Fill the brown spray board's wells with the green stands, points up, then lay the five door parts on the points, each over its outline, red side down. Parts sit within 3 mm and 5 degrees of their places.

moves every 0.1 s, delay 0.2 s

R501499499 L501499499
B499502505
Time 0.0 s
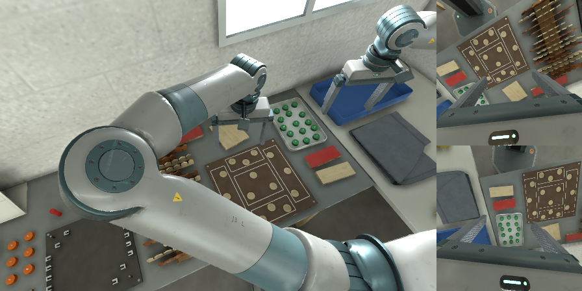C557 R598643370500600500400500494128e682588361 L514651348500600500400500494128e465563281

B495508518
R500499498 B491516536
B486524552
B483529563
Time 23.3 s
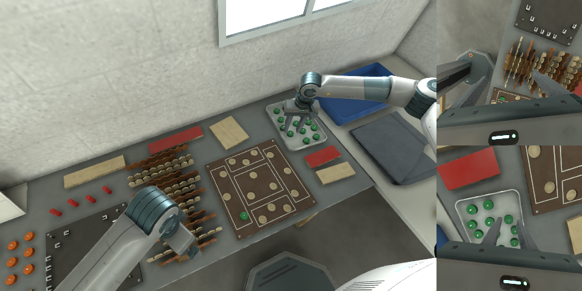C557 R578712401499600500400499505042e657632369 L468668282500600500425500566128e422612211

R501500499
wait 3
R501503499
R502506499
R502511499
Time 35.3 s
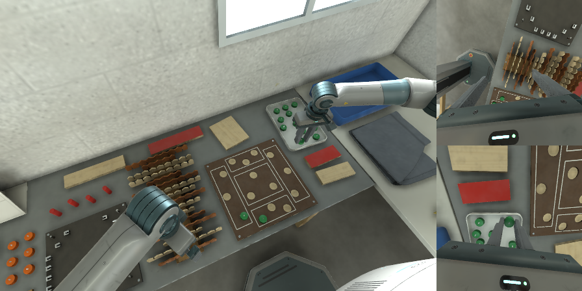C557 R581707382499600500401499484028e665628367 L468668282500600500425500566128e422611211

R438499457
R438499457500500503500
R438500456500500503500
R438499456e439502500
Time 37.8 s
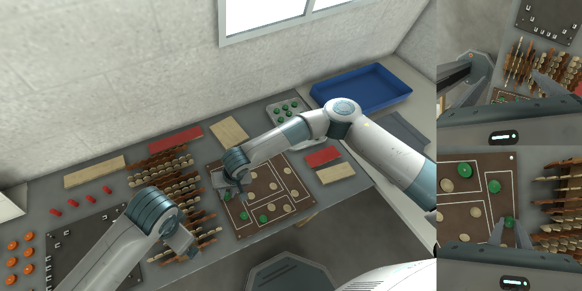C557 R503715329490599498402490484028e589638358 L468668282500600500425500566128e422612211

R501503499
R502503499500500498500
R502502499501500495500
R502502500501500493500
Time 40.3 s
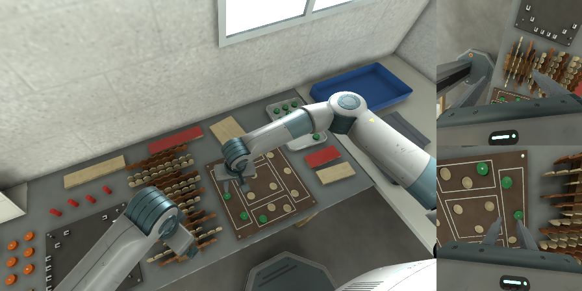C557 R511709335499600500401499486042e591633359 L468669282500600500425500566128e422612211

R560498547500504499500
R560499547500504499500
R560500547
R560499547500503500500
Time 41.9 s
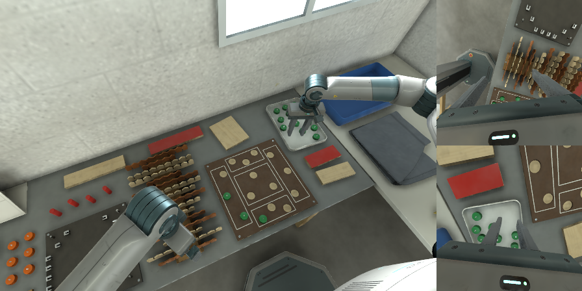C557 R582708396500600499400500502042e661630368 L468668282500600500425500566128e422613211

R520512515
R510510507
hold
hold
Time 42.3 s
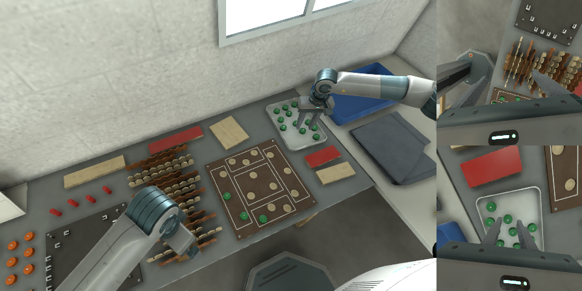C557 R593711404499600500400500504042e668631366 L468668282500600500425500566128e422613211

hold
hold
R501503499e496498501 Le500495503
R501506499
R501511499
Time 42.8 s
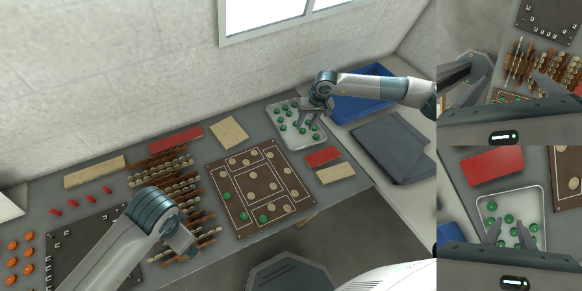C557 R593712404500600500400500504042e669632366 L468668282500600500425500566128e422613211

R501514499
R501513499
R501509499
hold
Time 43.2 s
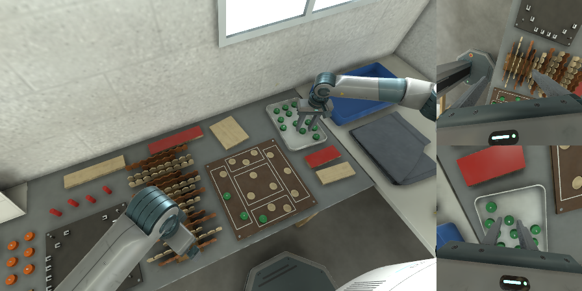C557 R593716404500600500400500505042e668632366 L468669282500600500425500566128e422612211

hold
R501500499
R501500499500500500476
hold
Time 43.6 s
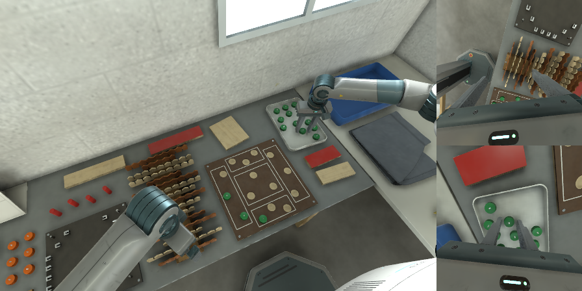C557 R593718404500600500400500505042e668633366 L468668282500600500425500566128e422612211

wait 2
R501498499
R501493499
R500487499
R499479496
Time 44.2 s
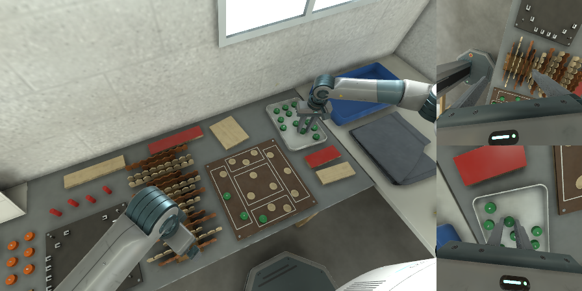C557 R593718404500600500400500504029e668633366 L468668282500600500425500566128e422612211

R495475491
R488473477500500501500
R480474463
R472480449500500502500
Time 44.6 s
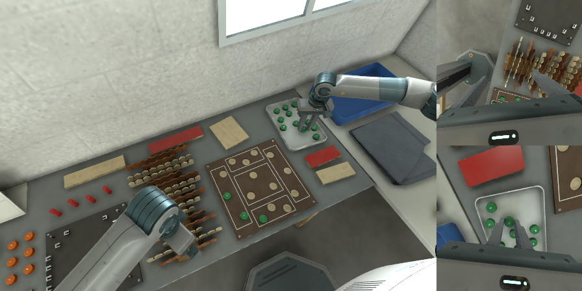C557 R593713404500600500400500505029e669631366 L468668282500600500425500566128e422612211

R467488440
R465495435499500502500
R464498433499500502500
R464499433499500503500e477500506
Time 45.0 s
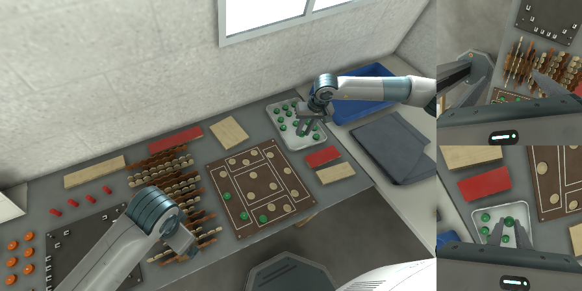C557 R586706391498600501400498505029e668629366 L468668282500600500425500566128e422612211

R464499432e471500507
R464499433499500503500 Le500500502
R464500433
R463499433500500503500
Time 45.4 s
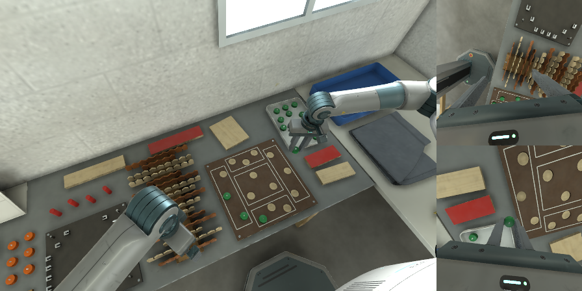C557 R574706370496600501400496505029e661629368 L468668282500600500425500566128e422612211

R463500433
R463499432500500503500
R464499433
R464501433499500503500
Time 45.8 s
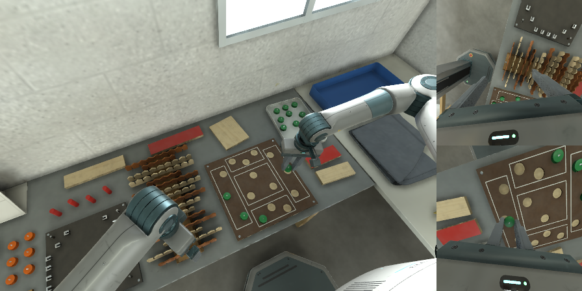C557 R563706349494600501400494505029e649629370 L468668282500600500425500566128e422612211

R465503435
R470511444
R477518456500500502500
R486521471
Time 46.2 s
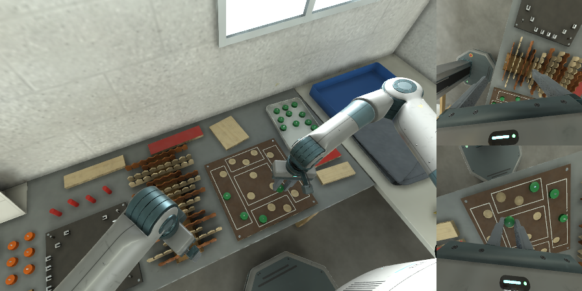C557 R551707329492600501400492505029e631632370 L468669282500600500425500566128e422612211

R493519484500500502500
R498514493
R500510498
R501506499
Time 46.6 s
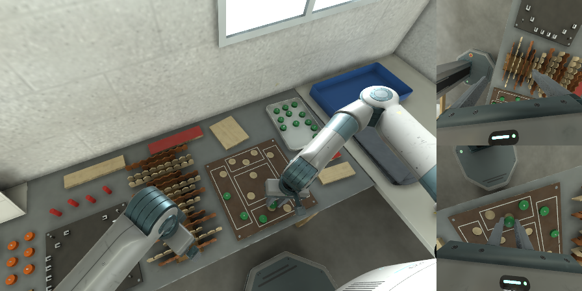C557 R545713317490599501401490505029e619639368 L468669282500600500425500566128e422611211

hold
hold
hold
hold
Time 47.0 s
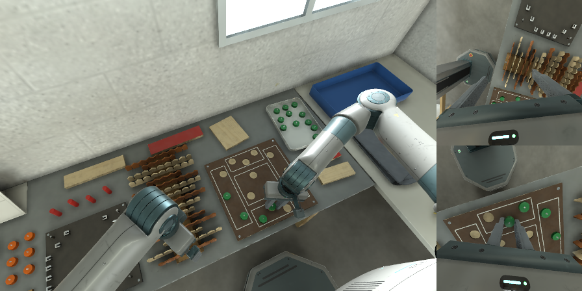C557 R545715317490599501401490505029e619640368 L468668282500600500425500567128e422611211

R501500500
R501501500
R501502500
R502503500
R502503500500500498500
R502503500500500495500
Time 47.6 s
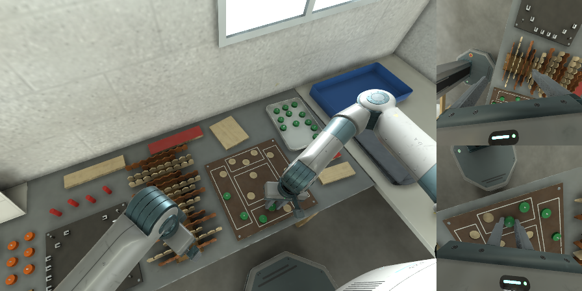C557 R545716317490599500401490505029e619641368 L468668282500600500425500566128e422611211

R502503499500500492500
R501502500500500491500
R501501499500500493500
hold
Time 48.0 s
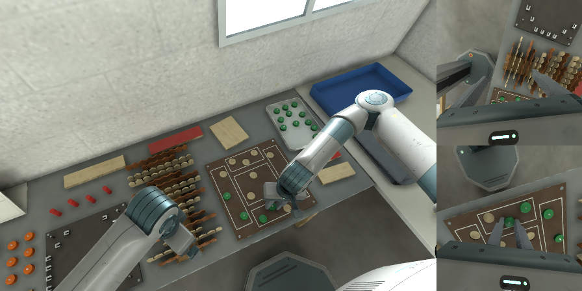C557 R545717317493600500400493505029e617640367 L468668282500600500425500566128e422611211

R501500499
hold
hold
hold
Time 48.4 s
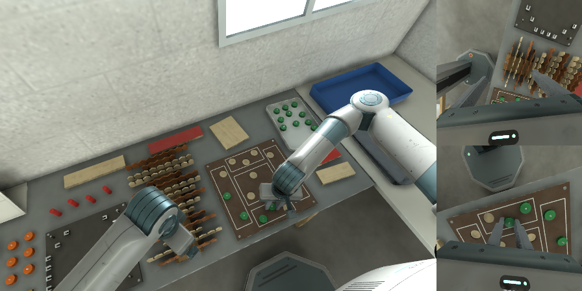C557 R545717317500600500400500505029e613640367 L468669282500600500425500566128e422611211

R501500500500500500513
hold
hold
hold
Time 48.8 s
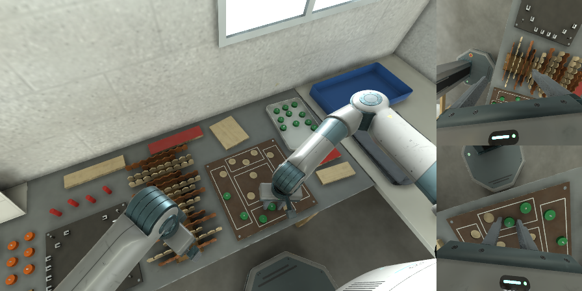C557 R545717317500600500400500505042e613640367 L468668282500600500425500567128e422611211

R501498499
R501494499
R502488501
R505481507500501500500
R509476515500501500503
R515476531500502500500
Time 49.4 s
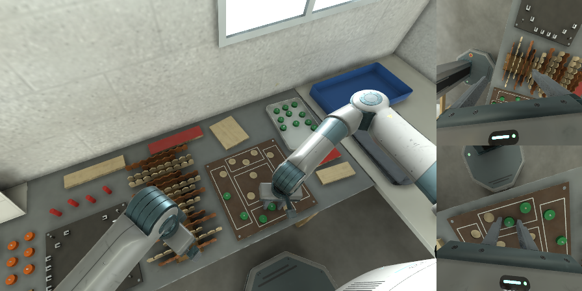C557 R545716317500600500400500505042e613639367 L468668282500600500425500566128e422611211

R522480546500503500500
R528487559500504500500
R531493565500504500500
R533497567500504500500
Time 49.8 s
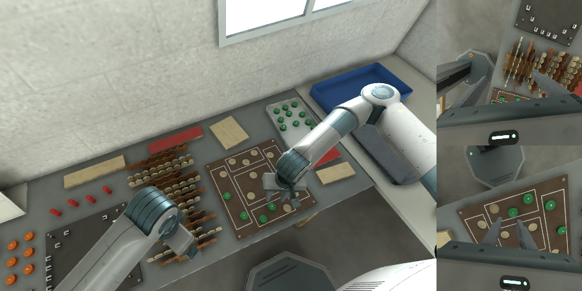C557 R549709327500600500400500507045e625633369 L468669282500600500425500566128e422611211

R533498569500504500500e553492501
R533499569500504500500
R533499569501505500500
R533499569501505500500
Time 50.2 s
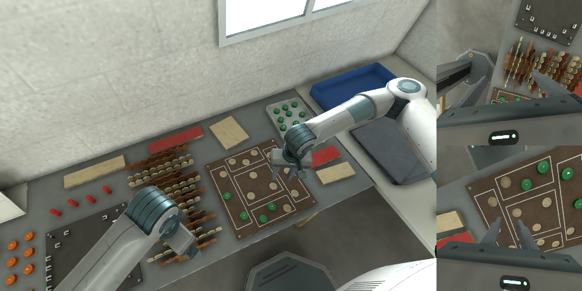C557 R559708348500600499401500511045e642631370 L468669282500600500425500566128e422612211

R533499569501504500500
R533499569501504500500
R533499569501504500500
R533499569501504500500
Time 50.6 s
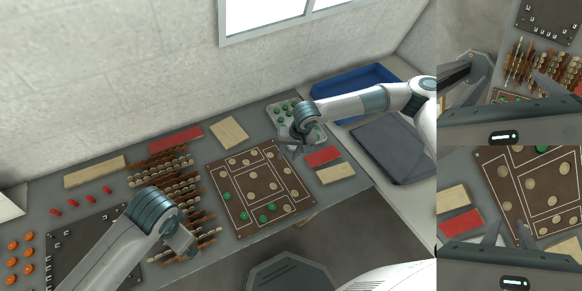C557 R567708367500600500401500516045e651630370 L468668282500600500425500566128e422612211

R532499569501504500500
R533499569501504500500
R532500568501504500500
R530503563501504500500
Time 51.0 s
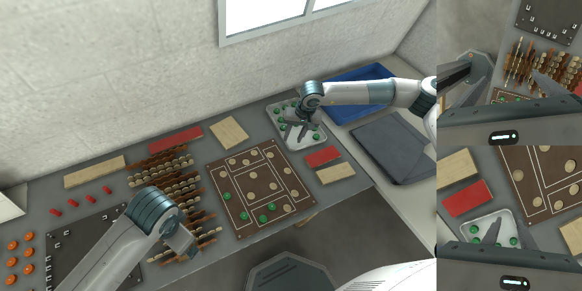C557 R576708389500600500402500520045e658630369 L468668282500600500425500566128e422612211

R526507554501504500500
R518510538
R511512523e493505501
R505509510e494503501
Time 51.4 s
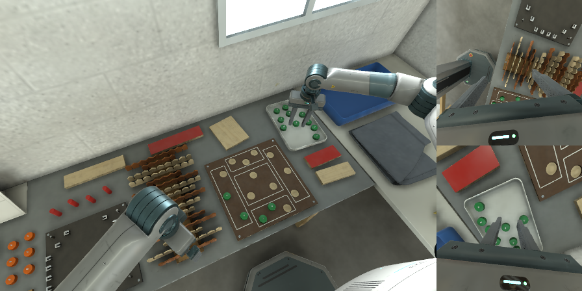C557 R585709409500600499403500524045e659631368 L468668282500600500425500566128e422612211

Re495502501
R501502500
hold
hold
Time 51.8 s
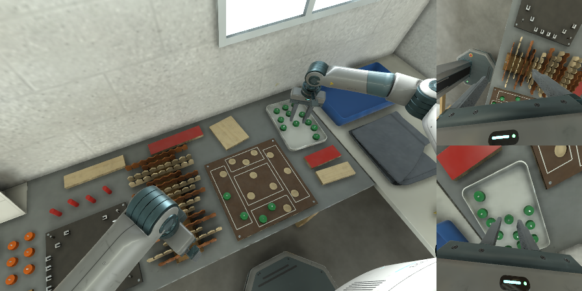C557 R588712415500600500403500525045e658632368 L468668282500600500425500566128e422611211

hold
R501502499
R501506499
R501511499
R501513499
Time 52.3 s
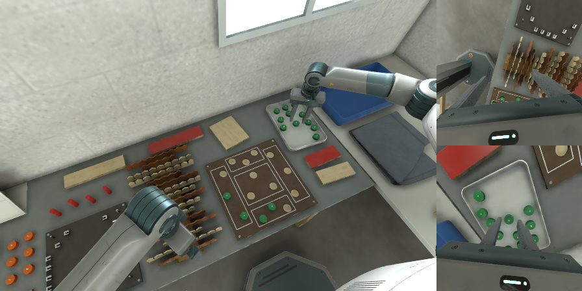C557 R588713415500600500403500525045e658632368 L468668282500600500425500566128e422611211

R501512499
R501509499
hold
hold
